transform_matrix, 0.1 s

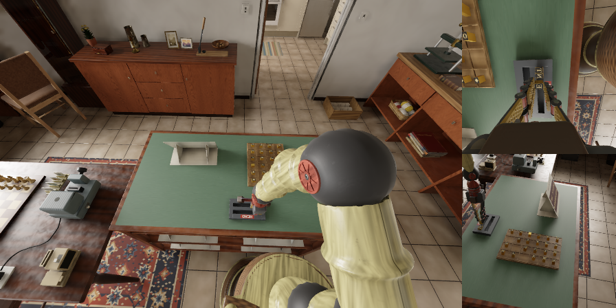R 364 161 73, 12 2 -99, -97 -20 -12, 19. Base. Camera 47 211 944, 58 14 -80, 23 -97 0
matrix: 0.198 -0.973 0.117 0.364 -0.980 -0.197 0.018 0.161 0.005 -0.119 -0.993 0.073; gripper: 0.019
base: 0.000 0.000 0.000

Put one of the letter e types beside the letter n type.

matrix: 0.199 -0.973 0.116 0.365 -0.980 -0.198 0.018 0.161 0.006 -0.118 -0.993 0.072; gripper: 0.014
